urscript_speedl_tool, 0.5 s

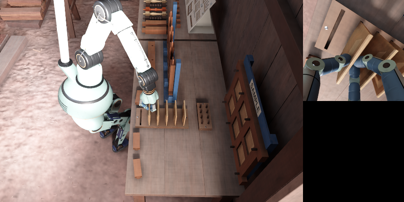R -6 1179 812, 4 100 -1, 100 -4 -2, 2, tips 0 -12 145, 5 5 143, -5 5 143. Base. Camera 1289, 0 81 59, 100 0 0

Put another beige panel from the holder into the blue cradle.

speedl(in_tool([0.015, 0.007, -0.071, 0.00, 0.00, 0.00]), a=5)
rq_move(205)
set_thumb([0.000, 0.000, 0.000])
set_index([0.000, 0.000, 0.000])
set_middle([0.000, 0.000, 0.000])
set_base([0.000, 0.000, 0.000])
